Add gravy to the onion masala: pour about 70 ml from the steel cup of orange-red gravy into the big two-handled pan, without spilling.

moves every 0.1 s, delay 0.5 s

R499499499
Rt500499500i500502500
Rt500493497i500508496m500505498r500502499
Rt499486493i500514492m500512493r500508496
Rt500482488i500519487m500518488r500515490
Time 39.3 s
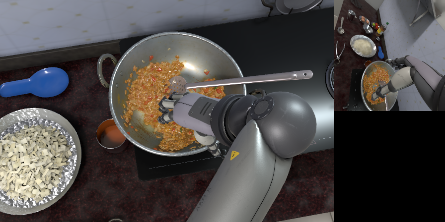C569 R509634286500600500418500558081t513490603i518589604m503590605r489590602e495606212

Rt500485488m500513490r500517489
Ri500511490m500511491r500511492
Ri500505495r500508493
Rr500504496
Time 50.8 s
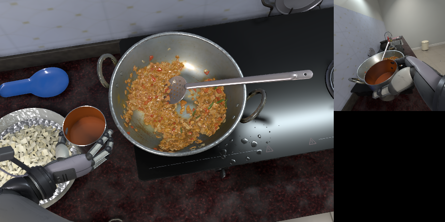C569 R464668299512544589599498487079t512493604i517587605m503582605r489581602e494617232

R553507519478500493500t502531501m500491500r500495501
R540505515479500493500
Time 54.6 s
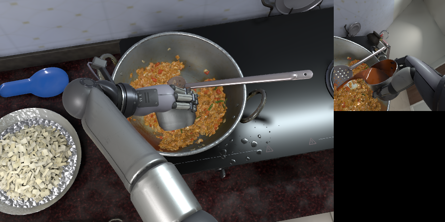C569 R503670314536593510592463508079t512493604i518587605m503582605r489581602e507626246

hold
hold
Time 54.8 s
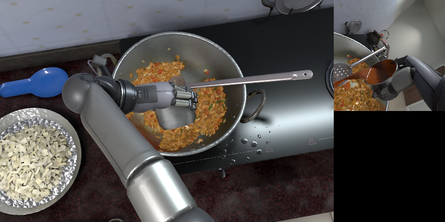C569 R503671315538592505592462510079t512493604i518587605m503582605r489581602e505627247

hold
hold
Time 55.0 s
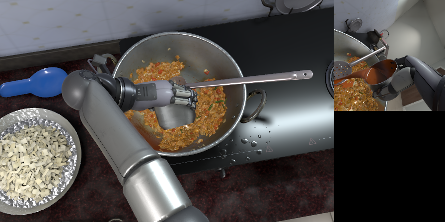C569 R503671315539592502592462512079t512493604i518587605m503582605r489581602e504628247

hold
hold
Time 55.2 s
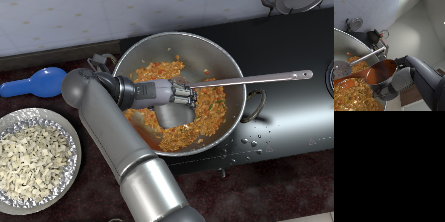C569 R503671315539592501591461512079t512493604i518587605m503582605r489581602e504628247

hold
hold
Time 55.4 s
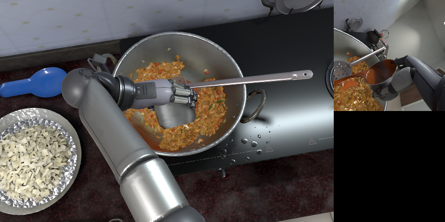C569 R503671315539592502591461512079t512493604i518587605m503582605r489581602e504628247

hold
hold
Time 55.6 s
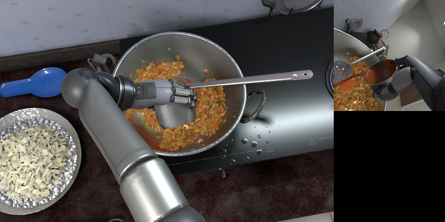C569 R503671315539592502591461512079t512493604i518587605m503582605r489581602e504628247

hold
hold
